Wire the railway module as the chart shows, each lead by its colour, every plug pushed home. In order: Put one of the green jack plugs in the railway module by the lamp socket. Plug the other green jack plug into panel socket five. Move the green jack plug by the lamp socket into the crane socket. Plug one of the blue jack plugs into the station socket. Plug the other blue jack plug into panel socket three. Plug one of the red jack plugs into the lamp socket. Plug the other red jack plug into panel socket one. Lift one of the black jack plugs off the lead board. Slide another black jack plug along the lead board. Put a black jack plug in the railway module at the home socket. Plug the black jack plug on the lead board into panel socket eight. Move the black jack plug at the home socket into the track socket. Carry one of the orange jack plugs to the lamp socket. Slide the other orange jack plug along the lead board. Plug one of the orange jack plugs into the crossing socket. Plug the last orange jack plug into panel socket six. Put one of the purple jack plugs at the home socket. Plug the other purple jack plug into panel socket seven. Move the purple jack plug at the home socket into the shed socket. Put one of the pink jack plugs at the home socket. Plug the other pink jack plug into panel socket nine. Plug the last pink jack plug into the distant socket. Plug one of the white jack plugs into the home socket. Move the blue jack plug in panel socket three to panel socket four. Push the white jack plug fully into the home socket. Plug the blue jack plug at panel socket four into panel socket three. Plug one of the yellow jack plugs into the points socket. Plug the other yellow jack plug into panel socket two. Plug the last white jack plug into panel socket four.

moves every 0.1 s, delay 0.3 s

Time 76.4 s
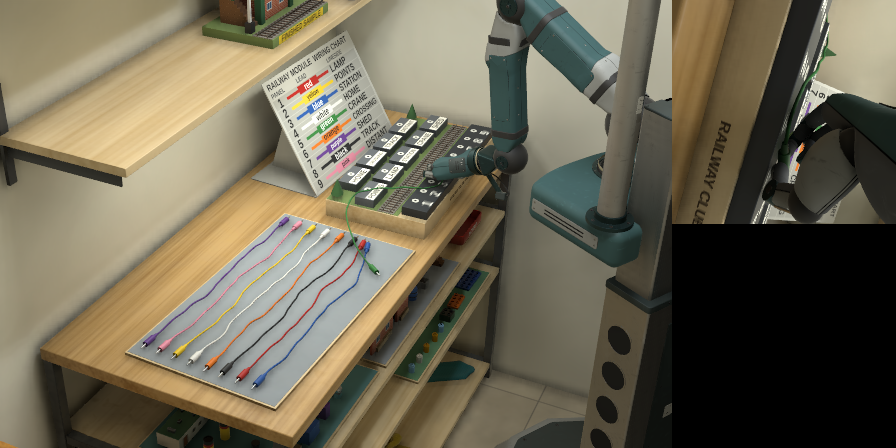C531 R567799805489552585401500487002t518533606i518557608m507543571e598680769

R496480502491506507500t500503499i501496498m500500497
R493485503484509510500t500502499i500497498m500500497
R490491505480512513500
R488495505478514515500m500501498
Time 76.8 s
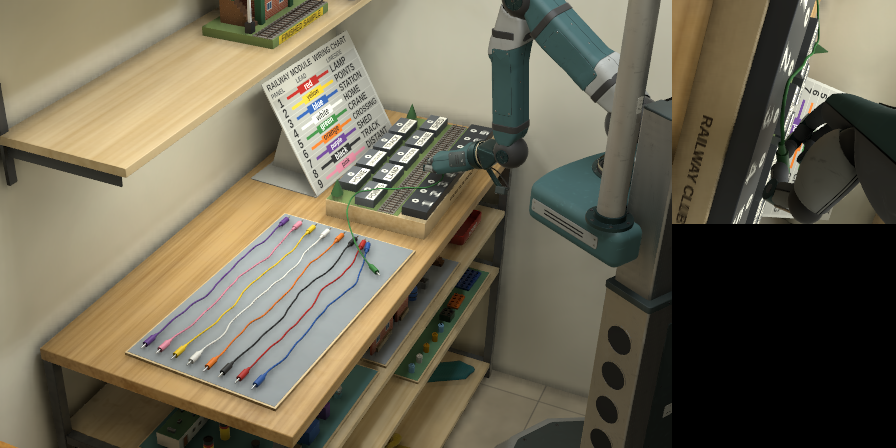C531 R566793805489555583401497490001t518534606i519556608m507543569e602673766

R488497505477515515500
R489497505478515515500
R489497504478515515500t501503498i501496498m500500499
R489497504478515515500t500502499
